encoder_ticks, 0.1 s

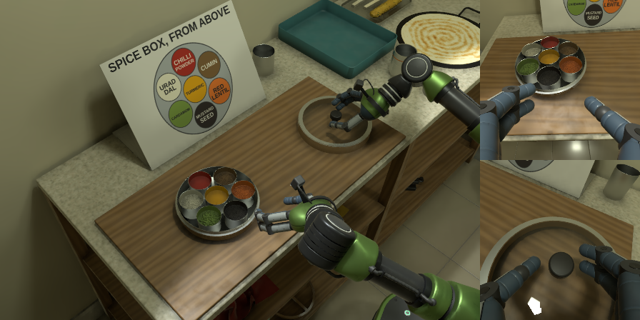R joints 17 -9 113 49 -85 41, 546 -241 66, 77 4 -63, 21 -96 20, 48, tips 0 -33 145, 12 32 146, -12 31 146. L joints 11 -7 122 54 -94 49, 533 168 135, 75 -21 -62, -37 -92 -12, 62, tips 0 40 145, 12 -38 147, -12 -40 147. Torso joints 649. Camera 304 726 990, 32 -57 -76, -87 -48 -1
2246,1950,3333,2604,1079,2516,48,0,-33,145,12,32,146,-12,31,146,2174,1963,3440,2664,983,2609,62,0,40,145,12,-38,147,-12,-40,147,649

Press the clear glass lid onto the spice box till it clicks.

2245,1951,3331,2604,1080,2516,48,0,-33,145,12,32,147,-12,32,146,2181,1927,3492,2662,961,2627,62,0,39,145,12,-38,147,-12,-39,147,649
